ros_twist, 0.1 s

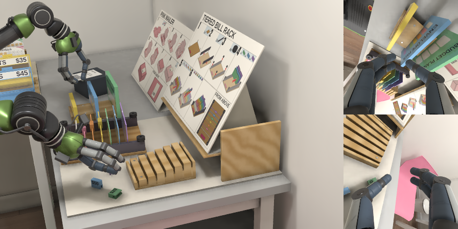R 491 -298 105, 81 -33 -49, 14 -70 70, 40, tips 0 -29 145, 12 28 146, -12 28 146. L 479 246 152, 12 -23 -96, 88 47 0, 21, tips 0 19 145, 12 -18 147, -12 -19 147. Base. Camera 352 -1324 691, 25 88 -41, 95 -29 -5

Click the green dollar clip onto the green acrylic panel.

right_twist: {linear: {x: 0.002, y: 0.023, z: -0.030}, angular: {x: 0.96, y: 0.40, z: -1.07}}
right_gripper: {position: 0.040}
right_thumb: {thumb_x: 0.000, thumb_y: 0.000, thumb_z: 0.000}
right_index: {index_x: 0.000, index_y: 0.000, index_z: 0.000}
right_middle: {middle_x: 0.000, middle_y: 0.000, middle_z: 0.000}
left_twist: {linear: {x: 0.000, y: 0.000, z: 0.000}, angular: {x: 0.00, y: 0.00, z: 0.00}}
left_gripper: {position: 0.020}
left_thumb: {thumb_x: 0.000, thumb_y: 0.000, thumb_z: 0.000}
left_index: {index_x: 0.000, index_y: 0.000, index_z: 0.000}
left_middle: {middle_x: 0.000, middle_y: 0.000, middle_z: 0.000}
cmd_vel: {linear: {x: 0.000, y: 0.000}, angular: {z: 0.00}}
